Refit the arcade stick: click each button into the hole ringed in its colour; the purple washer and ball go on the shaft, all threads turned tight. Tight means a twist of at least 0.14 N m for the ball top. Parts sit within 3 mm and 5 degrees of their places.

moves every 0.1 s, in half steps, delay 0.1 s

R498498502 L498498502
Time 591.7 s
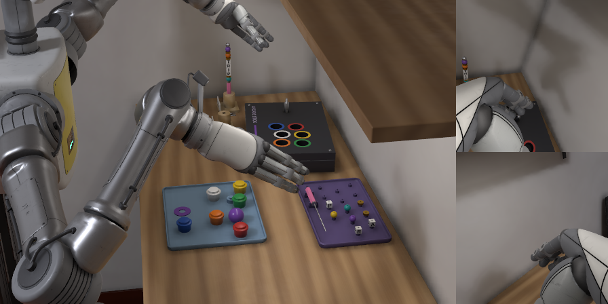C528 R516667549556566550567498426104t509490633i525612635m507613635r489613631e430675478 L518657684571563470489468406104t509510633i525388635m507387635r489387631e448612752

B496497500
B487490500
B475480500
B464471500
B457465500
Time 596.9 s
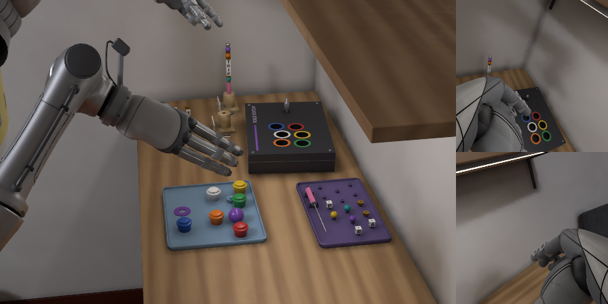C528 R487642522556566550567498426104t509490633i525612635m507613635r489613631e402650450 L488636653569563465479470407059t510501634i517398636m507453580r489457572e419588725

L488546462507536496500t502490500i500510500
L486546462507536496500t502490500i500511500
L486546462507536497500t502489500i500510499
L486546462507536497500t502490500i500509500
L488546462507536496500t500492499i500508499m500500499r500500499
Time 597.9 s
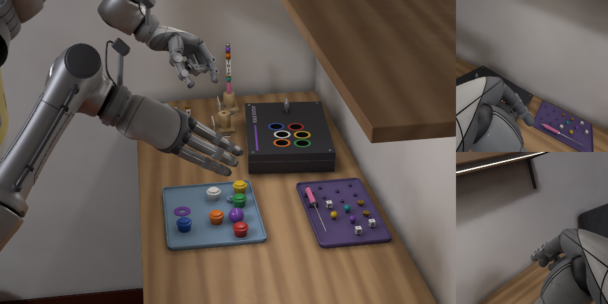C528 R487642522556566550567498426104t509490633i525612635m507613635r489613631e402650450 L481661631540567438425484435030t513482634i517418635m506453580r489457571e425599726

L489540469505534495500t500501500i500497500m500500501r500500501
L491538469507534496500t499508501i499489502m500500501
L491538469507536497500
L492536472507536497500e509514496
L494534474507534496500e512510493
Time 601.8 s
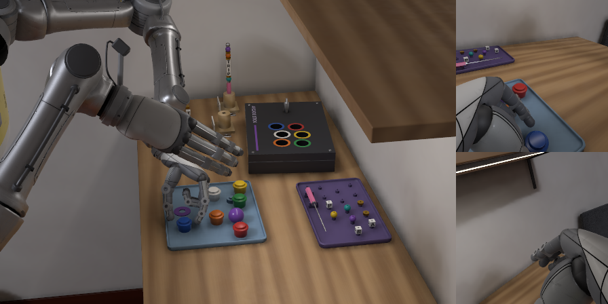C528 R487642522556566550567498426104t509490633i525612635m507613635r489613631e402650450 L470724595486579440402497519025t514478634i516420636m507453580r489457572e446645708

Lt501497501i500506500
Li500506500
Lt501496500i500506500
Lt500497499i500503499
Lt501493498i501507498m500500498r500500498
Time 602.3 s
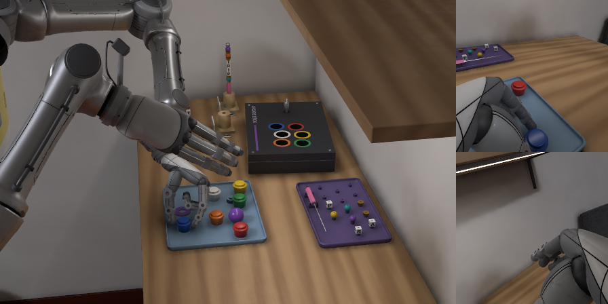C528 R487642522556566550567498426104t509490633i525612635m507613635r489613631e402650450 L470726595486579440402497519018t514474635i516427636m507453580r489457572e446646708

L498496501t501491498i501509497m500500496r500500497
L498480501t501491498r500500497
L501462506t501491498i501508498m500500497r500500497
L508438520t500494499i500505499m500500497r500500497
L516424537t500496500i500503500m500500497r500500497
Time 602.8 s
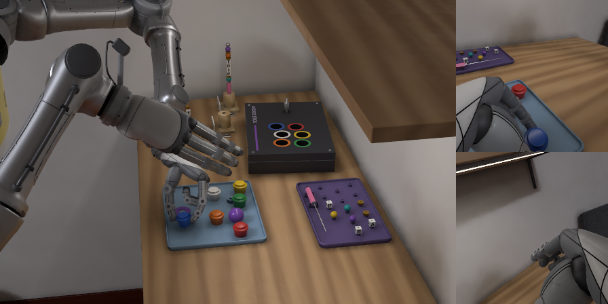C528 R487642522556566550567498426104t509490633i525612635m507613635r489613631e402650450 L471722595486579440402497519016t515473634i516429635m507453576r489457568e446643708

L529432554500496500500t500496499r500499498
L536454568500490500500t500495499i501504499r500499498
L541470581500480500500t500495499r500499499
L544480592500472500500t500496499
L549488598500472500500t500496499
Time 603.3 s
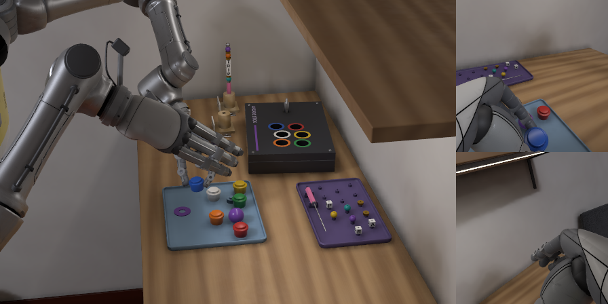C528 R487642522556566550567498426104t509490633i525612635m507613635r489613631e402650450 L479708610491579439401497511016t515473634i517429635m507453573r489456565e440627718

L551494600500476500500t500495499
L555494601500478500500e463478535
L553494600500478500500e467474529
L553494600500478500500e470478524
L552496602500478498500e473480520
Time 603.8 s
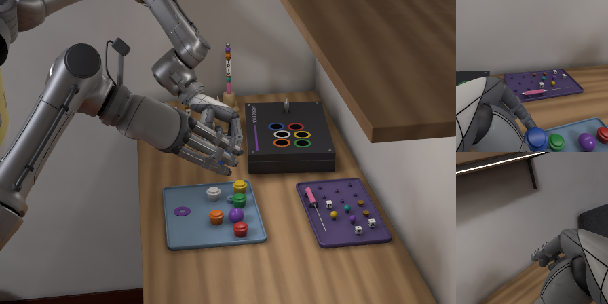C528 R487642522556566550567498426104t509490633i525612635m507613635r489613631e401650450 L493706635504579438401497489016t515473634i517429635m507453573r489456565e429622729

L554494603500476498500
L553494600500476500500
L553496600500478500500
L553494600500478498500
L550496596500474498500
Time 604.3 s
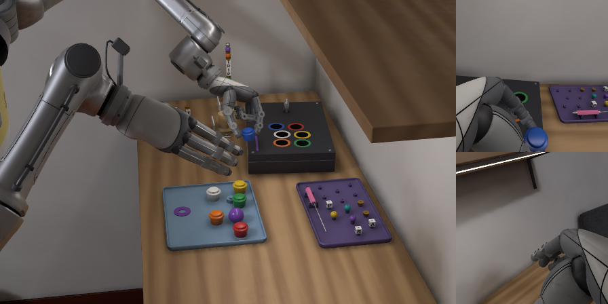C528 R487642522556566550567498426104t509490633i525612635m507613635r489613631e402650450 L508705662517578440405497469016t515473634i517429635m507453573r489456565e423617734

L545498588500472500500e500498500
L540500577500474500500
L536502566502480500500
L532510559t500495499
L529514552t500495499
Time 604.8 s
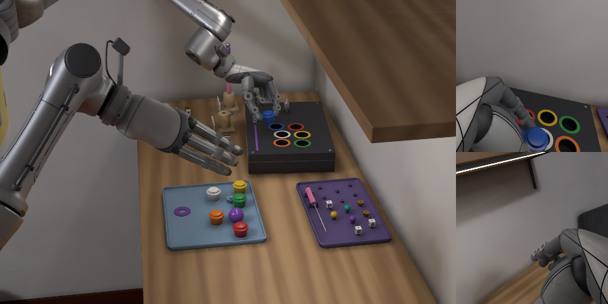C528 R487642522556566550567498426104t509490633i525612635m507613635r489613631e401650450 L520705684529578445414497450016t515473634i517429635m507453573r489455565e422616734

L520516537t500495499r500500501
L509516523500498498500t500495499
L502510509
hold
hold
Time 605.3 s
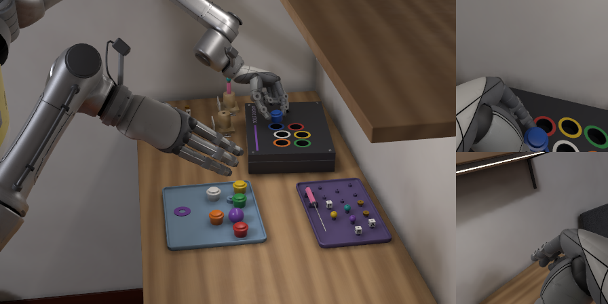C528 R487642522556566550567498426104t509490633i525612635m507613635r489613631e401650450 L525709692530579446414497448016t515473634i517429635m507453573r489455565e425617732

hold
hold
hold
L497500497
hold
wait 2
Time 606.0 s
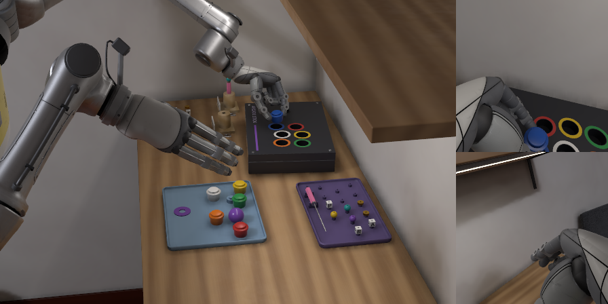C528 R487642522556566550567498426104t509490633i525612635m507613635r489613631e401650450 L525709692530579446415497448016t515473634i517429635m507453573r489455566e425617732

L493504496
L491510496
L493512496
L495512497t500497500i500503500
L497510497t500499500i500501500
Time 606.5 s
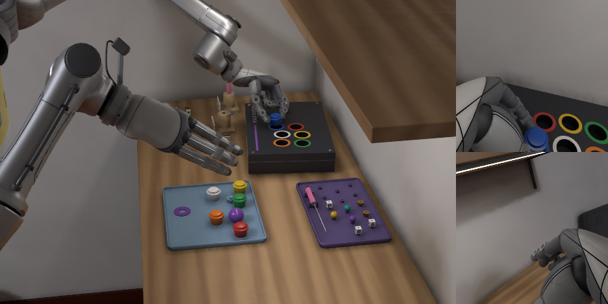C528 R487642522556566550567498426104t509490633i525612635m507613635r489613631e401650450 L524711692530579446415498448016t515473634i517429635m507453573r489455566e424620733

L496512499t500501500i500499500
L498508500
L498504500t500501500i500499500
Lt500501500i500499500
Lt500503500i500497500
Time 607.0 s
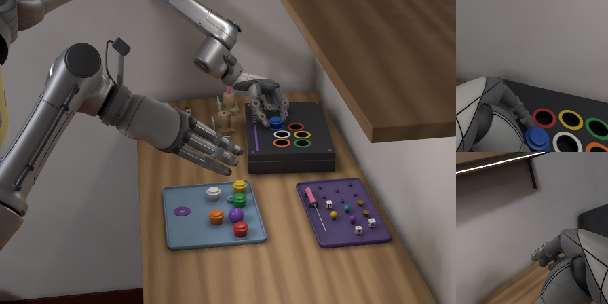C528 R487642522556566550567498426104t509490633i525612635m507613635r489613631e401650450 L524714691530578446414498448018t515474634i517427635m507453573r489455566e424622733

Lt500502500
Li500497500m500500503r500501502
Lm500500505r500501504
Lm500500506r500501504
Lr500500503
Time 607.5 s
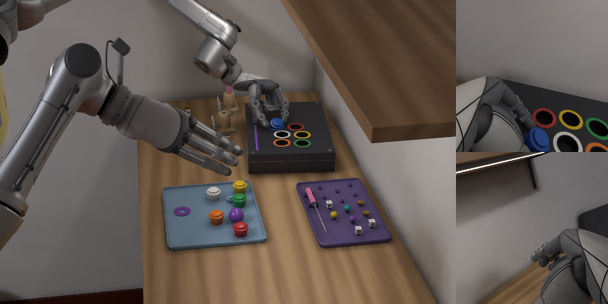C528 R487642522556566550567498426104t509490633i525612635m507613635r489613631e401650450 L524714691530578446415498448022t514476634i517423635m507453577r489457568e424622733

L496498499r500500502
L496486499
L493474496500500502500m499500501r500500501
L482478490494502509500
L472492479490502516500e547416441
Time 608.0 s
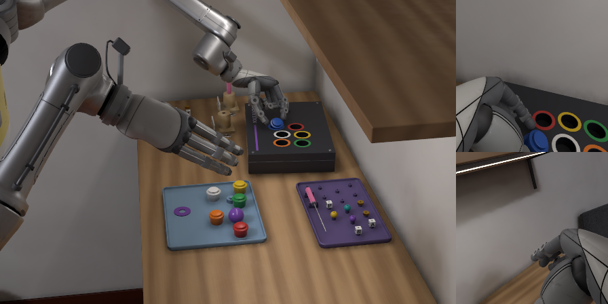C528 R487642522556566550567498426104t509490633i525612635m507613635r489613631e401650450 L523711691529578445415496448022t514476634i517423635m507453580r489457571e424620733

L476500486491500514500
L481514494496500509500
L485530494i499507499
L487542495i499509499
L489540495i499512499
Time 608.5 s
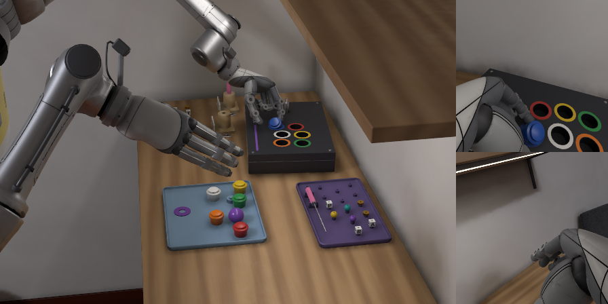C528 R487642522556566550567498426104t509490633i525612635m507613635r489613631e402650450 L520712690524578442415488449027t514476634i516412636m506453580r489457571e430608725

L487536493i500517499
L486538491i499517499
L484538490i498518498
Li498518498
Li498518498
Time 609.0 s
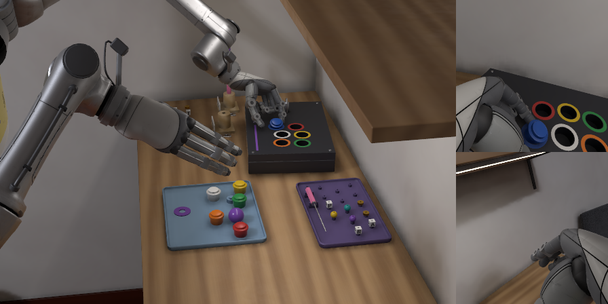C528 R487642522556566550567498426104t509490633i525612635m507613635r489613631e402650450 L521714691526577442415490449025t514476634i518417636m506453580r489457571e428615729

Li498518498
Li498518497
L477538484i498519497
L477544482
L477550482i498520496e526508477
L475554482e526508477
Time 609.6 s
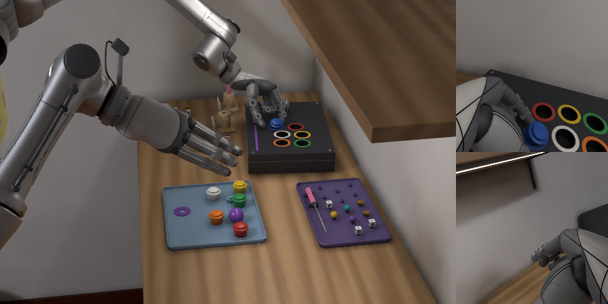C528 R487642522556566550567498426104t509490633i525612635m507613635r489613631e402650450 L522714691527577442415491448024t514476634i518420636m506453580r489457571e427616730

L475554482i498520496e526506477
Le528506476
hold
Li498519497
L472554481i498519497
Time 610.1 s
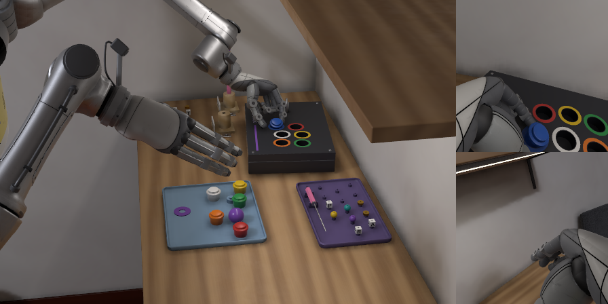C528 R487642522556566550567498426104t509490633i525612635m507613635r489613631e402650450 L523714691528577443415492448023t514476634i518422635m506453580r489457571e427618730

hold
Li498519497
L472556481
L472562481i498520497
L472566481
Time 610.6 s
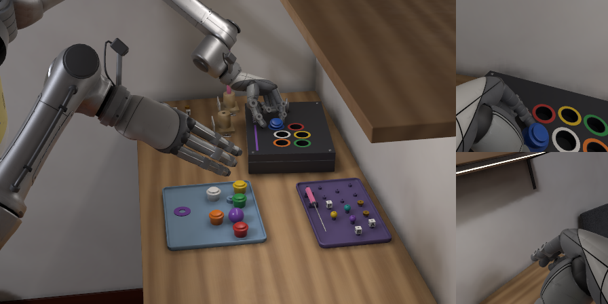C528 R487642522556566550567498426104t509490633i525612635m507613635r489613631e402650450 L523714691528577443415493448022t514476634i517422636m506453580r489457571e427618731

hold
Li497519496
Li497518496
hold
L471560483t499502500i497515497
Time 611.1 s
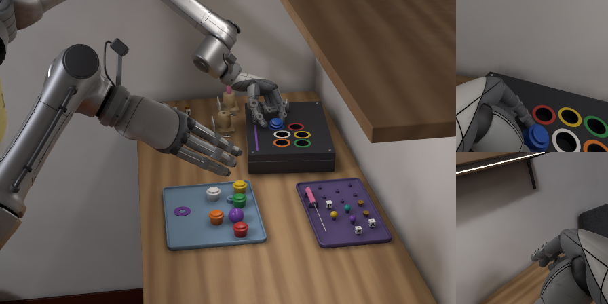C528 R487642521556566550567498426104t509490633i525612635m507613635r489613631e402650450 L523714691529577443415493448021t514476634i516424635m506453580r489457571e426620731

L475550486497502514500t499506500i496510498
L479536491498500510500i496509498
L484524496499500506500i496507498
L490510500499500504500i496505498
L494496501500500502500i496503499
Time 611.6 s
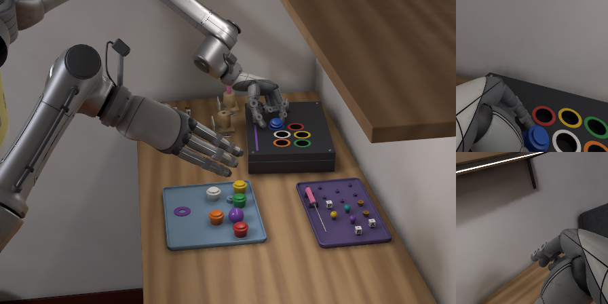C528 R487642522556566550567498426104t509490633i525612635m507613635r489613631e402650450 L524714691529577443414494449026t513482634i516426634m506453580r489457571e425620732

L496484499i495500499
L497474495503504503500i495498500
L500474490509508504500i498493501
L503478488515512506500i500492501
L504482491517514506500
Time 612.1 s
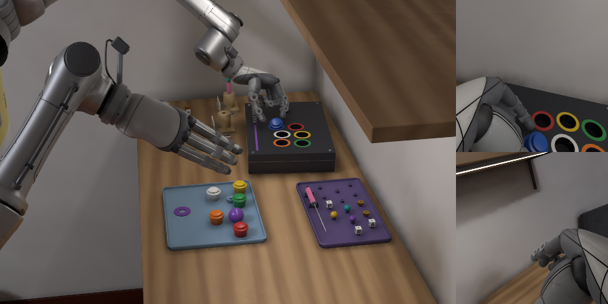C528 R487641522556566550567498426104t509490633i525612635m507613635r489613631e402650450 L524710691525579445413494452028t513482634i515422635m506453580r489457571e429611727

L503482495518512504500e545442422
L499488498514508503500i501499500e528468449
L496496501e517488471
Le512498482
hold
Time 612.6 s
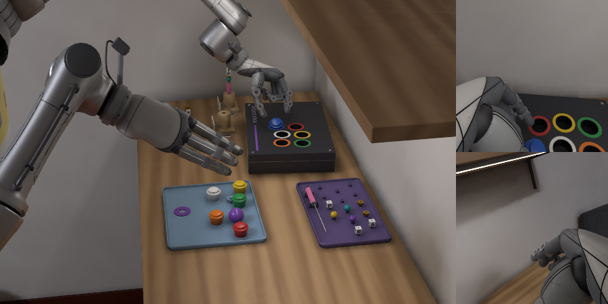C528 R487641522556566550567498426104t509490633i525612635m507613635r489613631e402650450 L525706691519585452409497458031t513482634i516417635m506453580r489457571e437598712

hold
hold
hold
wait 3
L496502499500494500500
L496500499502488500500e481524537
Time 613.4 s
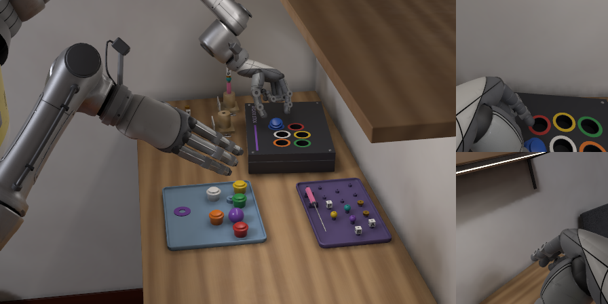C528 R487642522556566550567498426104t509490633i525612635m507613635r489613631e402650450 L525707690519586452409497458031t513482634i517417635m506453580r489457571e438598712

L494500501502482500500e473540553
L494500501502480500500
L496498499502478499500
L497498497502478499500
L496498499500482498500
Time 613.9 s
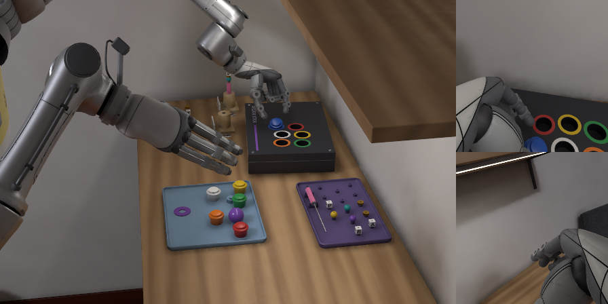C528 R487641522556566550567498426104t509490633i525612635m507613635r489613631e401650450 L525707690526586457417497444031t513482634i517417635m506453580r489457571e431605723

L498498500500486498500
hold
hold
hold
hold
Le493520513
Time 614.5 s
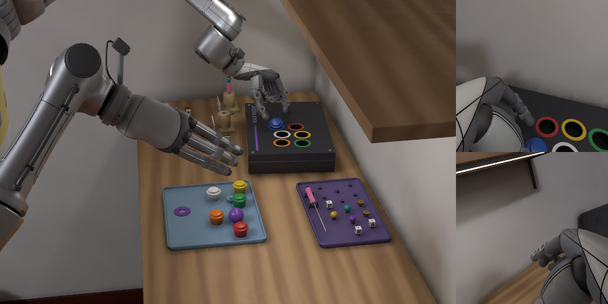C528 R487642522556566550567498426104t509490633i525612635m507613635r489613631e402650450 L525707690531586460423498436031t513482634i517417635m506453580r489457571e430608725

Le483546529
Le477560536
Le476562533
Le477564530
Le478564526
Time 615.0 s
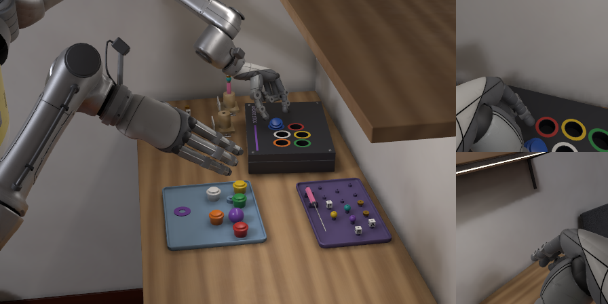C528 R487641522556566550567498426104t509490633i525612635m507613635r489613631e401650450 L525707690531587460423498436031t513482634i517417635m506453580r489457571e425618732

Le479564522
Re502500500 L498498501e479566518
Le478570515
Le484570509
Le485572505
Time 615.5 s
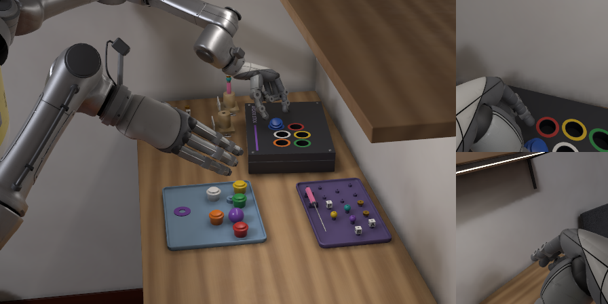C528 R487642522556566550567498426104t509490633i525612635m507613635r489613631e401650450 L525707690530587460423498436031t513482634i517417635m506453580r489457571e419634738

Le483576502
Le484576498
L498498500e485580492
Le486578489
Le490576483
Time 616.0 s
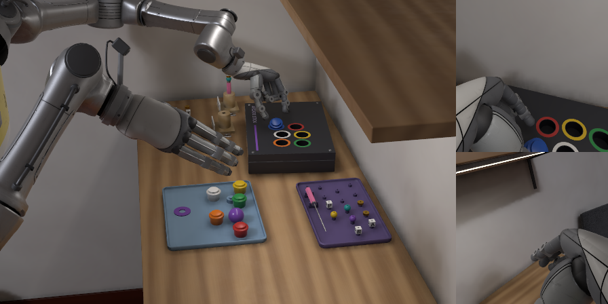C528 R487642522556566550567498426104t509490633i525612635m507613635r489613631e401650450 L525707690530587460423498436031t513482634i517417635m506453580r489457571e414653739

L498498500
Le500522492
hold
hold
hold
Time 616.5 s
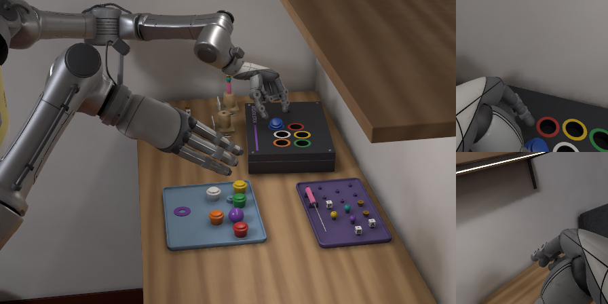C528 R487642522556566550567498426104t509490633i525612635m507613635r489613631e401650450 L524707690531586460423498436031t513482634i517417635m506453580r489457571e412663737

L500500500506510499500
L500502500512520501500
L500504498514528501500
L500506498516532502500
L500506498518534502500
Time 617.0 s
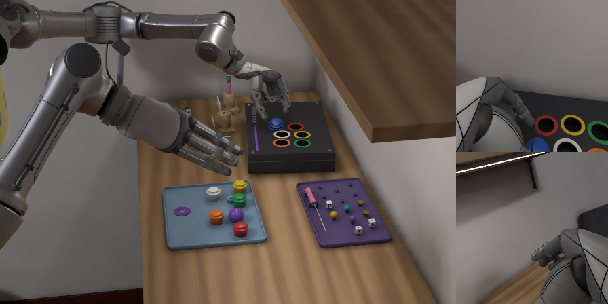C528 R487642522556566550567498426104t509490633i525612635m507613635r489613631e401650450 L525708690525589463416502446031t513482634i517417635m506453580r489457571e412662737

L502504499518534502500
L500504498516532500500
L500506498516532500500
L500508498514528501500
L499510496510522502500
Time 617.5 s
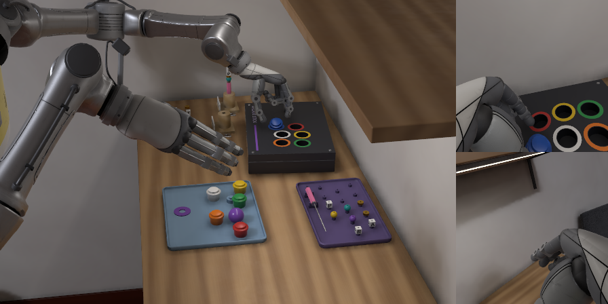C528 R487642522556566550567498426104t509490633i525612635m507613635r489613631e401650450 L525710690514595472404507474031t513482634i517417635m506453580r489457571e414659736

L499514498506512501500
L498516500
L498512501
hold
hold
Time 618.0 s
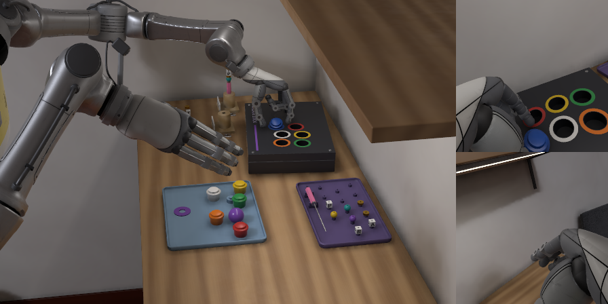C528 R487642522556566550567498426104t509490633i525612635m507613635r489613631e401650450 L525713690510596475401507485031t513482634i517417635m506453580r489457571e416660735

Lt501497500i500503500
Lt501495500i500505500
hold
Lt501496500i500505500
L498500500t501496500i500505500
Li500505500
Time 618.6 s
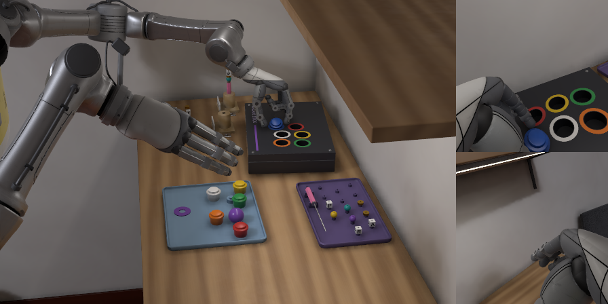C528 R487642522556566550567498426104t509490633i525612635m507613635r489613631e401650450 L525714690510596475401507485025t514478634i517422636m506453580r489457571e416660735

Lt501496500i500505500
Lt501496500i500505500
Lt500496500i499500500
Lt500496500
Lt500501500i500503499
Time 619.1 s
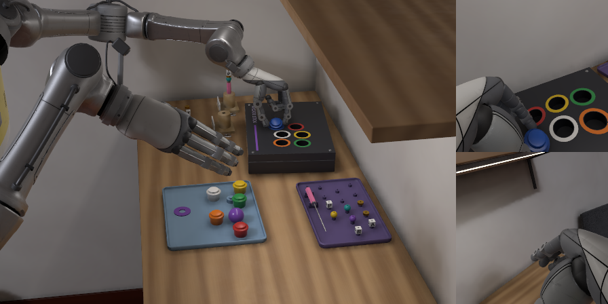C528 R487642522556566550567498426104t509490633i525612635m507613635r489613631e401650450 L525714690510596475401507485018t515474634i517426636m506453580r489457571e416660735

Lt500497499i501509498m500500499r500500499
Lt500494498i501512497m501500496r500500497
Lt500492499i501510498
Lt500493499i500507499m500500496r500500497
Lt500496499i500505499m500500497r500500497
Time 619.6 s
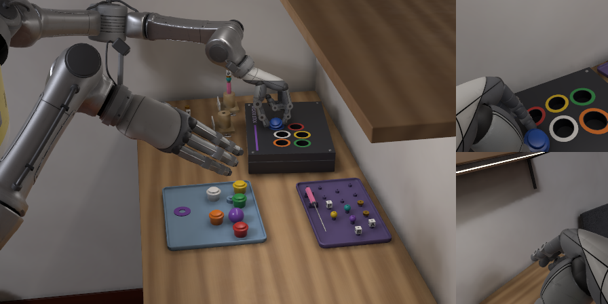C528 R487642522556566550567498426104t509490633i525612635m507613635r489613631e401650450 L525714690510596475401507485017t515473634i516428635m507453577r489456569e416660735

Lt500496499m500500497r500500497
Lt500497499m500499498r500499498
Lt500496499
L498498501498498500500
L498496501492494498500
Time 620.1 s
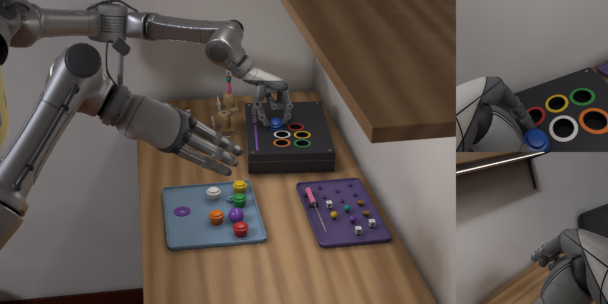C528 R487642522556566550567498426104t509490633i525612635m507613635r489613631e401650450 L525714690510596475401507485017t515473634i516427635m507452573r489456565e415660735

L497496503488490499500t500496500
L497494505486488499500
L497494505486488499500t499496499
L497494503486488499500t499495499
L497496503486488499500t499495499
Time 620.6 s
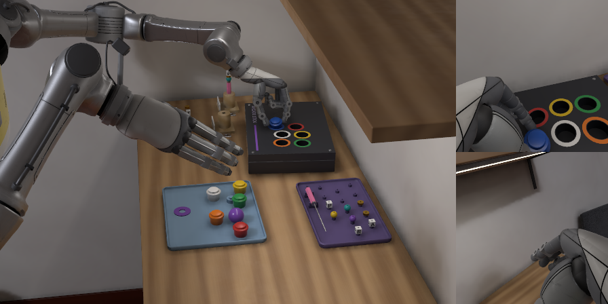C528 R487642522556566550567498426104t509490633i525612635m507613635r489613631e401650450 L525713690514593466403505475018t515474634i516428635m507452573r489456565e413661736

L497494503484488496500t499495499
L497494505484488496500t499495499
L497496505486488499500t499495499
L497494503486488499500t499495499
L498494501486490499500t499495499
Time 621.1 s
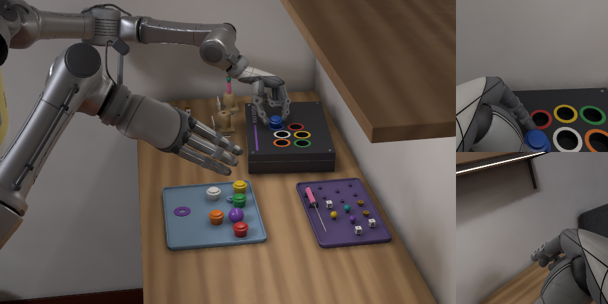C528 R487642522556566550567498426104t509490633i525612635m507613635r489613631e401650450 L525712691520587456407503464018t515474634i516428635m507452573r489456565e410663737

L497496503486490499500t499495499
L497496503486488499500t499495499
L497496503486488499500t499495499i501505499
L497496503488490497500t499495499
L496498501490492498500t499495499
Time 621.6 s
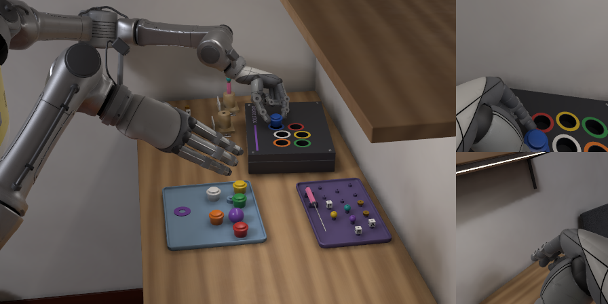C528 R487642522556566550567498426104t509490633i525612635m507613635r489613631e401650450 L525711691525581447411498455018t515474634i516428635m507452573r489456565e408665738

Lt499495499
L498496500t499495499
Lt499495499
Lt499495499
Lt499495499
Lt499495499
L500502502496500501500t499495499
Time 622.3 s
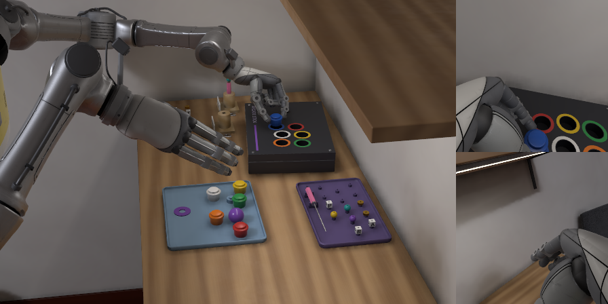C528 R487642522556566550567498426104t509490633i525612635m507613635r489613631e401650450 L525711691527579445412498453018t515474634i516428635m507452573r489456565e407666738

L500504502494500501500t499495499
L500504502496500501500t499495499
L498504500t499495499
L498508500t499495499
L498512500t499496499i501504499
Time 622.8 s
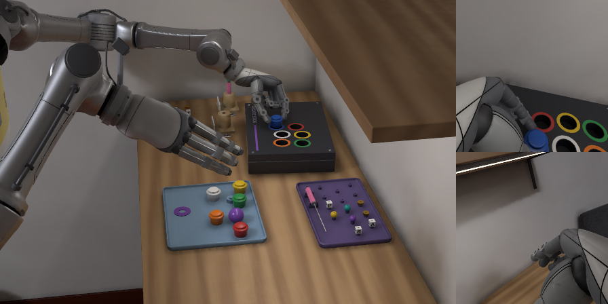C528 R487642522556566550567498426104t509490633i525612635m507613635r489613631e401650450 L525712691527578443412496453018t515474634i516428635m507452573r489456565e407667738

L498508500t499499500i500501500
L498504500t500501500i500499500
L498502500
L498502500t500501500i500499500
Li500499500
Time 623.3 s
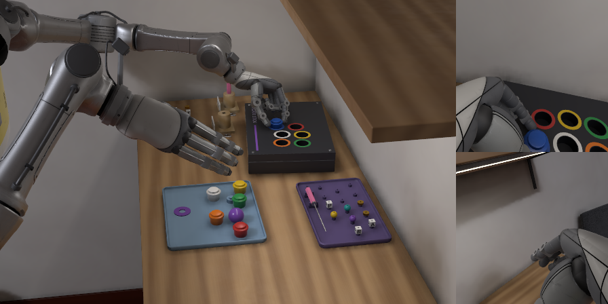C528 R487642522556566550567498426104t509490633i525612635m507613635r489613631e401650450 L525714691527578443412496453020t514475634i516426635m507452573r489456565e407668737

Lt500503500i500497500
Li500495500m500500501r500500501
Lm500500502r500501503
L498496500m500501505r500501504
L496484499m500501505r500501504
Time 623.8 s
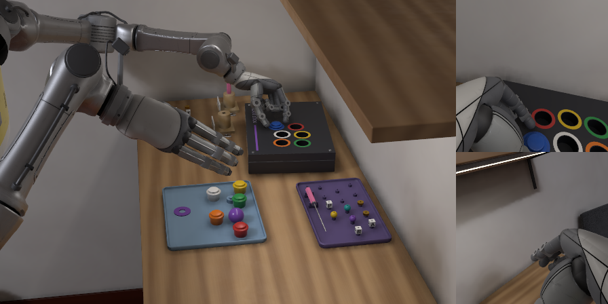C528 R487642522556566550567498426104t509490633i525612635m507613635r489613631e401650450 L525714691527578443412496453025t514478634i517422635m507452574r489456567e407668737

L490472498500500502500m500500504r500500503e500496502
L478476491498500510500m500500502r500500502e497492505
L464490486496502516500m500500502
L470506487497502514500
L483520492498500508500
